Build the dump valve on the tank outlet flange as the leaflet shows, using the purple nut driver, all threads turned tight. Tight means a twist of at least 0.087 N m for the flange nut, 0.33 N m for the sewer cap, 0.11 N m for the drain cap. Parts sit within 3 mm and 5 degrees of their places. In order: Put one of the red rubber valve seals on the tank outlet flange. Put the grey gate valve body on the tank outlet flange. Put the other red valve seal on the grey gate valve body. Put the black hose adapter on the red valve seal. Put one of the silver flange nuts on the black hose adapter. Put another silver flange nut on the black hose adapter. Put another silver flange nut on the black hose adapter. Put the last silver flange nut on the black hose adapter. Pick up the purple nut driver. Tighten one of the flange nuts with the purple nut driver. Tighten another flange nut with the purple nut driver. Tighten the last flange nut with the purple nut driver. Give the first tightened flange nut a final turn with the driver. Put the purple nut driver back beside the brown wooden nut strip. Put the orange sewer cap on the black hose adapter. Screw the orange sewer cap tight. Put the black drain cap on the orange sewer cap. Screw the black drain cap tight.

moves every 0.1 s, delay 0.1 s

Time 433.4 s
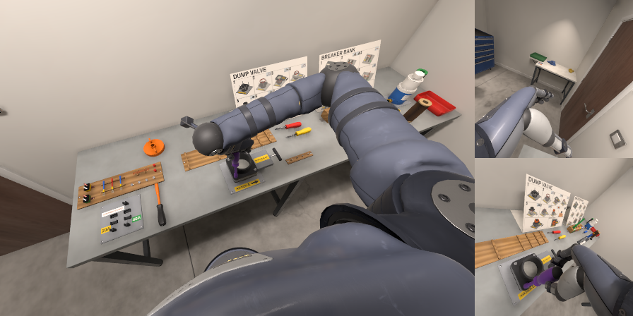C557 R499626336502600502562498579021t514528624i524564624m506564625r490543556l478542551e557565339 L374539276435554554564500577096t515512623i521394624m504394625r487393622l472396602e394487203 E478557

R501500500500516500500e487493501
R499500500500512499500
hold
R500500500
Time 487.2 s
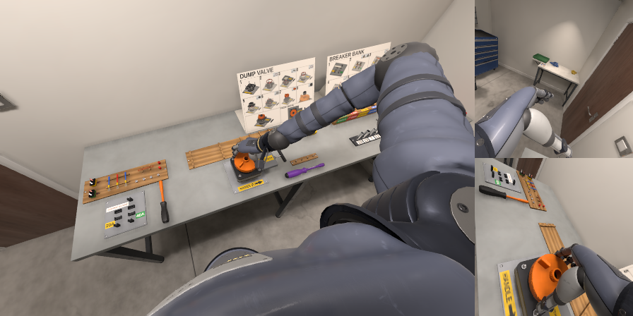C557 R510661349500600501413500550094t515491624i521600626m504600625r487595621l473593608e583552334 L374538276435554554564500577096t515512623i521394624m504394625r487393622l472396602e395487202 E478557

R500501501500506500500t501531503r501495501
R500501501500506501500
R501501500500506501500
R500501501500509500500e505509497
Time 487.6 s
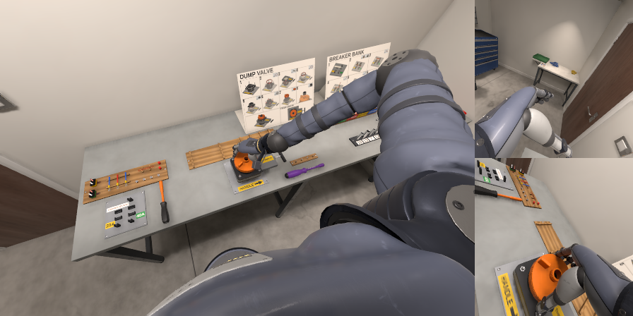C557 R510662349500600500417500556094t515491624i521600626m504600625r487595622l473593608e585555333 L374539276435554554564500577096t515512623i521394624m504394625r487393622l472396602e395487203 E478557

R500501501500514500500
R500501501500518500500t501531504r500497500e509518494
R500501501500519500500
R500501501500519500500e506520494
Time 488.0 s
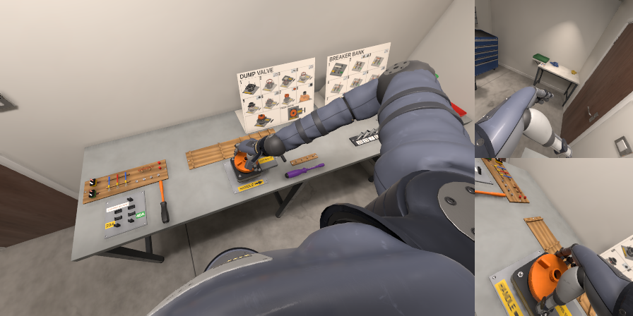C557 R510662350500600500429500571094t515490624i521600626m504600625r488595622l472593608e587560331 L374539276435554554564500577096t515512623i521394624m504394625r487393622l472396602e395487203 E478557

R500502501500519500500
R500502501500528500500
R500502501501542500500
R500502501501539500500e480521504
